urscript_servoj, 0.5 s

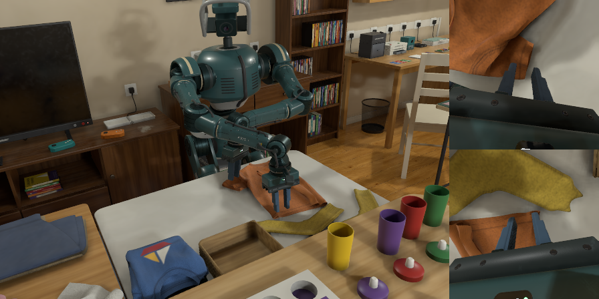R joints 80 17 -93 53 84 -77 -140, 613 -144 804, 7 0 -100, -6 -100 -1, 28. L joints 72 -12 -90 77 -108 82 116, 362 -181 813, 0 -13 -99, 45 -88 12, 28. Torso joints 342. Base. Camera 1445 -756 1496, -81 41 -42, 47 88 -6
servoj([1.4020, 0.3026, -1.6190, 0.9203, 1.4612, -1.3356, -2.4462]) # right
rq_move(190) # right
servoj([1.2616, -0.2042, -1.5653, 1.3434, -1.8819, 1.4334, 2.0169]) # left
rq_move(190) # left
set_torso([0.342])
set_base([0.000, 0.000, 0.0000])

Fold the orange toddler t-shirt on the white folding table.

servoj([1.3991, 0.3158, -1.6500, 0.9412, 1.4775, -1.3176, -2.4139]) # right
servoj([1.2568, -0.2426, -1.5913, 1.3005, -1.8842, 1.4568, 2.0270]) # left
